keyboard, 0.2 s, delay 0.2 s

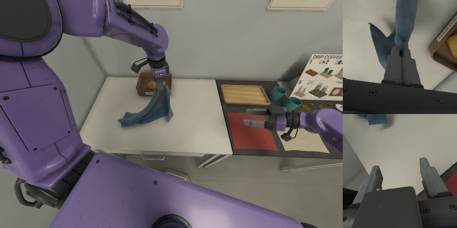R 351 451 266, -75 53 40, 54 13 83, 64. L -57 401 409, 0 100 0, -30 0 95, 5. Base. Head 17 58. Camera 1474, 0 85 53, 100 0 0

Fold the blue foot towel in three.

R> a1 r6 w3 i4 q3 j4 L> d44 r7 s12 x5
